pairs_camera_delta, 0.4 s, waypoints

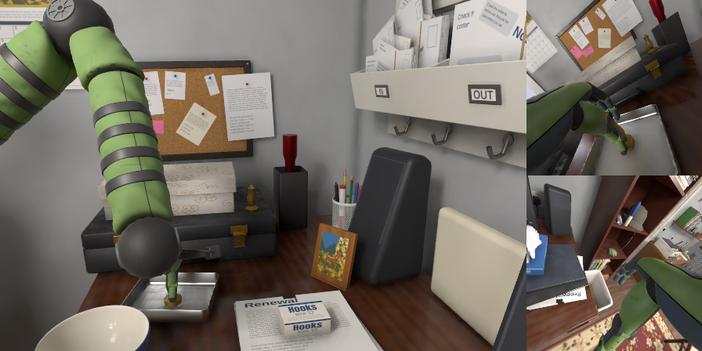R -269 92 60, 2 97 25, 81 13 -57, 118, tips 15 -28 141, 23 110 144, 6 110 144. L -175 201 684, -8 78 62, 23 62 -75, 43, tips 15 -12 146, 23 -70 144, 6 -69 144. Camera 409, -2 -97 -25

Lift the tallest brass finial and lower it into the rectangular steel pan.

R: position x=-1 y=+0 z=+0 rotation rx=+0.0 ry=+0.0 rz=-0.1 | L: position x=+1 y=-83 z=-36 rotation rx=+0.0 ry=+0.1 rz=-0.1 grip=-1 thumb thumb_x=+0 thumb_y=+0 thumb_z=+0 index index_x=+0 index_y=+0 index_z=+0 middle middle_x=+0 middle_y=+0 middle_z=+0
